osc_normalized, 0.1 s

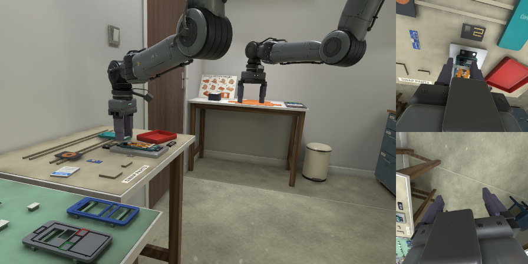R 462 -120 165, 0 0 -100, 0 -100 0, 94. L 329 413 55, 0 0 -100, 86 -51 0, 42. Base. Camera -489 376 268, 94 -26 -24, -25 -97 4

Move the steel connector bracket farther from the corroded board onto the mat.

[0.000, 0.000, 0.000, 0.000, 0.000, 0.000, -1.00, -0.030, 0.126, -0.004, 0.000, 0.000, 0.000, 0.31, 0.000, 0.000, 0.000]
